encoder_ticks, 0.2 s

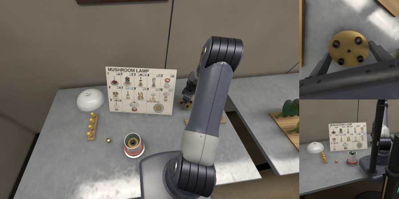R joints 21 53 86 0 41 -71, 501 -171 33, 0 0 -100, -76 64 0, 95. Torso joints 512. Base. Head -7 53. Camera 16 144 750, 60 -7 -80, -12 -99 0
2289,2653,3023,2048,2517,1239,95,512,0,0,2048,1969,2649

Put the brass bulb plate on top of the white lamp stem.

2280,2574,3049,2048,2569,1249,85,512,0,0,2048,1969,2648
